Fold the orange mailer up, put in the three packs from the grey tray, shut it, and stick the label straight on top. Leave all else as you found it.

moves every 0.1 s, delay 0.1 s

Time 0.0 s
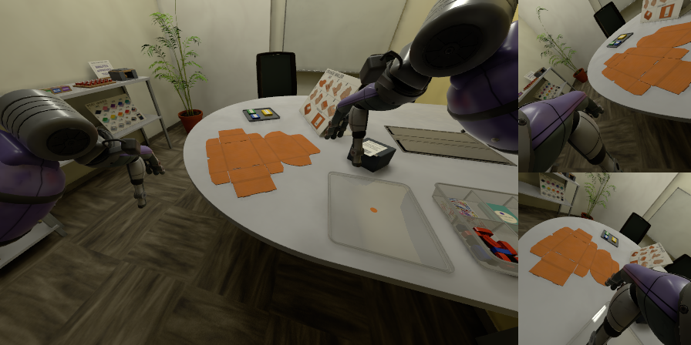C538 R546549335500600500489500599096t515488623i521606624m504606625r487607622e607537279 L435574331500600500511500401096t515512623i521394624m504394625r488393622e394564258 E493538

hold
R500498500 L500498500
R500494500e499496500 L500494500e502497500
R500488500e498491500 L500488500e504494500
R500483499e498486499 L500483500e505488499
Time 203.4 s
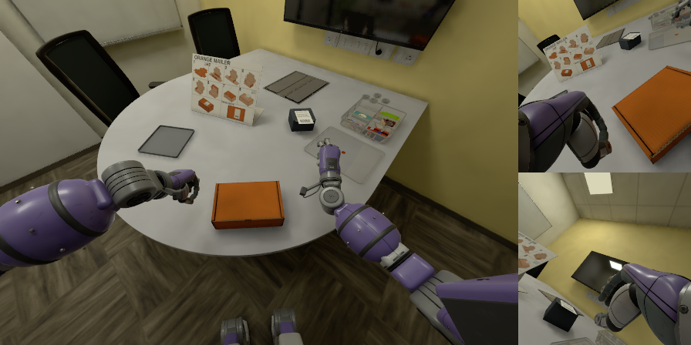C553 R559619367513550585507414550020t515529624i523564625m506564625r490540566e585599249 L451620318510599492490493401000t517460606i519449607m507456568r490459560e388568247 E494552

B503496503
B507491506
B512485510
B517478514
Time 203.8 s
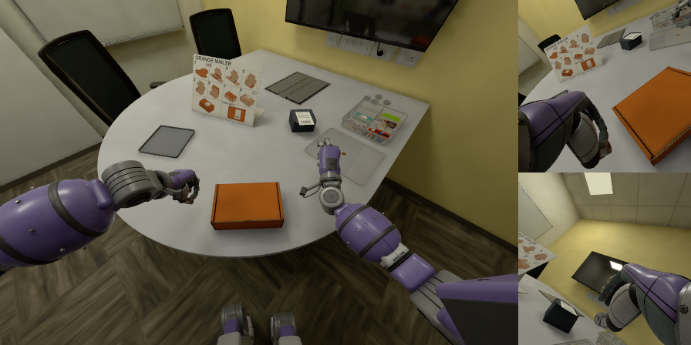C553 R559618367513550586507413550020t515529624i523564625m506564625r490540566e586599249 L452620318510599492490493401000t517460606i519449607m507456568r490459560e388568247 E494552

B521473518
B525469521
Lt500498499 B527467523
B529465524
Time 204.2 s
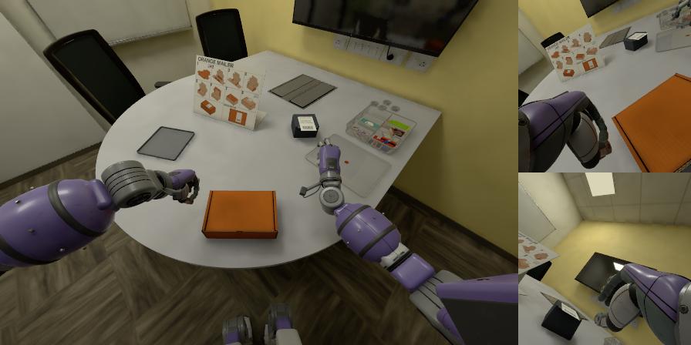C553 R559619367513550585507414550020t515529624i523564625m506564625r490540566e585599249 L451620318510599492490493401000t517460606i519449607m507456568r490459560e387568247 E494552

B530463525
R501500500 B530463525
B528465524
B526467523
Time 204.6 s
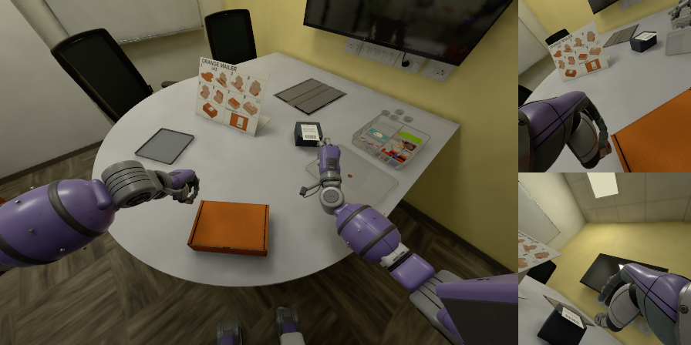C553 R559619367513550585507414550020t515529624i523564625m506564625r490540566e585599249 L451620318510599492490493401000t517460606i519449607m507456568r490459560e387568247 E494552

B523471520
B520475517
B516480513
B511486509
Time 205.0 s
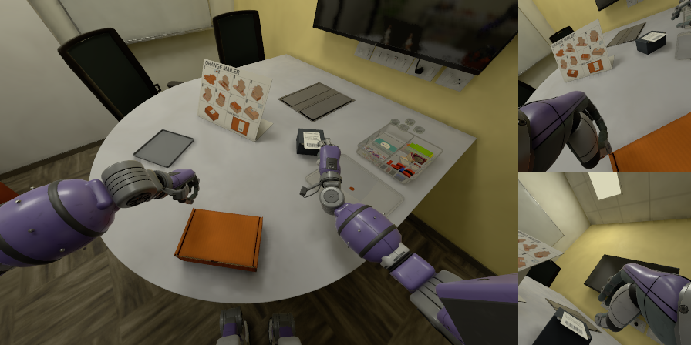C553 R559619367513550585507414550020t515529624i523564625m506564625r490540566e585599248 L451620318510599492490493401000t517460606i519449607m507456568r490459560e387568246 E494552

B506493505
hold
hold
hold
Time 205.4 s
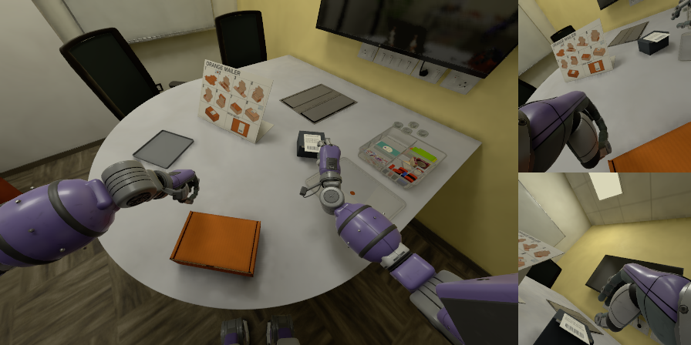C553 R559619367513550585507414550020t515529624i523564625m506564625r490540566e586599249 L451620318510599492490493401000t517460606i519449607m507456568r490459560e388568247 E494552

hold
hold
hold
hold
R501516509
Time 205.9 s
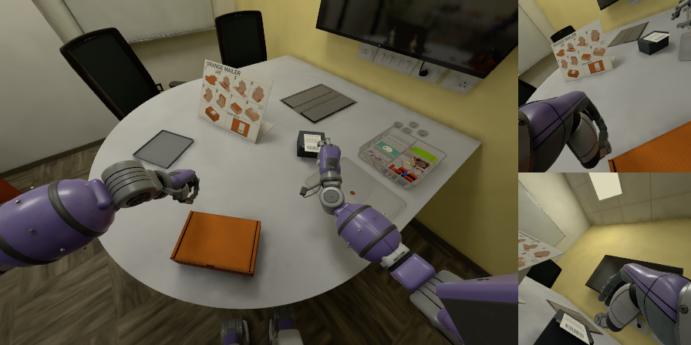C553 R559619367513550585507414550020t515529624i523564625m506564625r490540566e585599249 L451620318510599492490493401000t517460606i519449607m507456568r490459560e387568247 E494552

R502532518
R502541523
R501538523
R501526522
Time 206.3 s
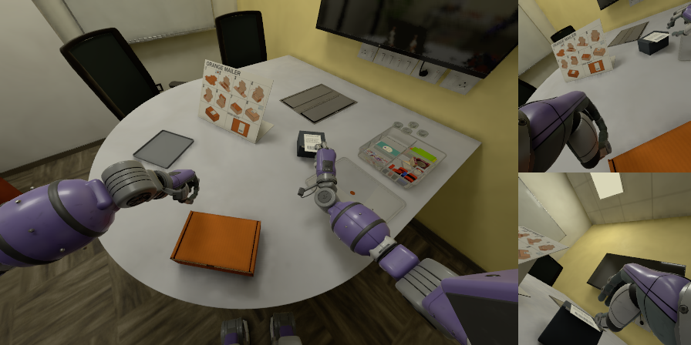C553 R560629373513550586507413550020t515529624i523564625m506564625r490540566e580599256 L451620318510599492490493401000t517460606i519449607m507456568r490459560e387568247 E494552

R503513521500500500500
R504505520
R503502518
R501501512
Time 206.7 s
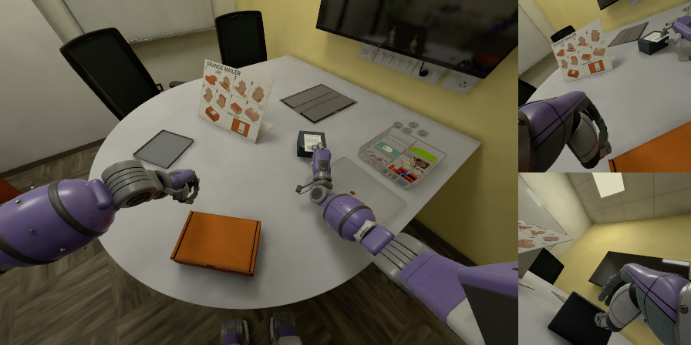C553 R561636382513549586507413549020t515529624i523564625m506564625r490540566e574598267 L451620318510599492490493401000t517460606i519449607m507456568r490459560e388568247 E494552

hold
hold
Rt500503500i500498500m500497500
Rt500506500i500496500m500495500
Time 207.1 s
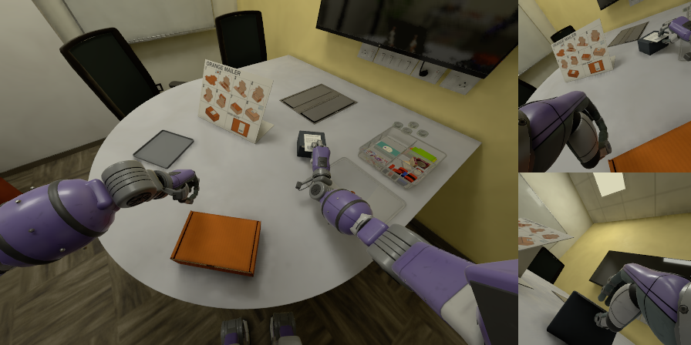C553 R561637385513550586507413549020t515529624i523564625m506564625r490540566e572596270 L451620318510599492490493401000t517460606i519449607m507456568r490459560e388568247 E494552

Ri500495500m500495500
Rt500505500i500495500m500495500
Rt500505500i500495500m500495500
Rt500505500i500495500m500495500
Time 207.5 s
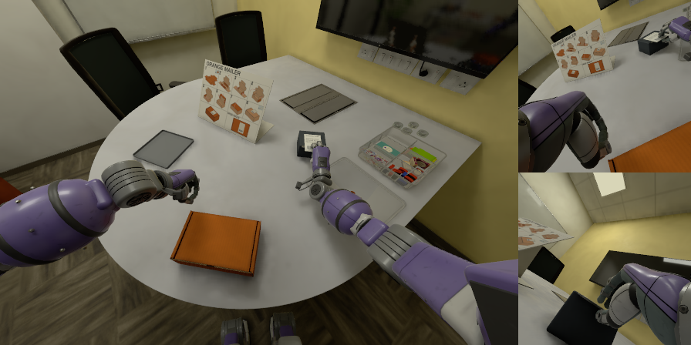C553 R561637385513550586507413549009t515535624i523559625m506559625r490540566e572596270 L451620318510599492490493401000t517460606i519449607m507456568r490459560e388568247 E494552

Rt500505500i500495500m500495500
Rt500505500i500495500m500499500
Rt501504498i500498499m500498498
Rt501510496i499496498m500495497r500500498
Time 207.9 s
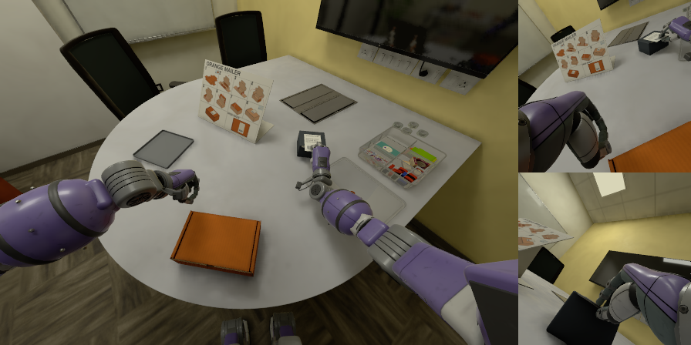C553 R561636385513550586507413549002t515538625i524555626m506555626r490540566e572597270 L451620318510599492490493401000t517460606i519449607m507456568r490459560e388568247 E494552

Rt502514494i498494496m500492496r500500497
R500501500i498493497r500500497
R500500500r500500497
R500496500t501511496r500500497
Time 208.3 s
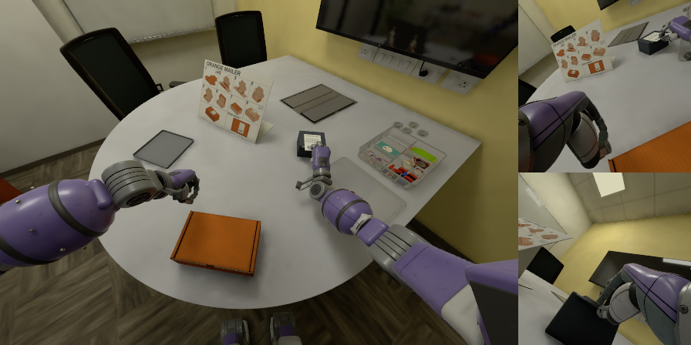C553 R561636385513549586507413549000t515541623i523554625m507555625r490540563e572596270 L451620318510599492490493401000t517460606i519449607m507456568r490459560e388568247 E494552

R500490500r500500497
R500482499r500501497
R499473498r500501497
R499465497
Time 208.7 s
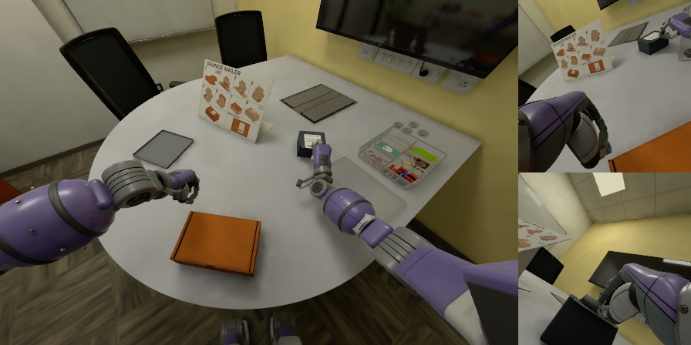C553 R561631385513550586507413550000t515542623i523553625m507553625r490541559e576597267 L451620318510599492490493401000t517460606i519449607m507456568r490459560e388568247 E494552

R500460497m499494497r500501498
R500459497
R499461497
R500475498r500501499
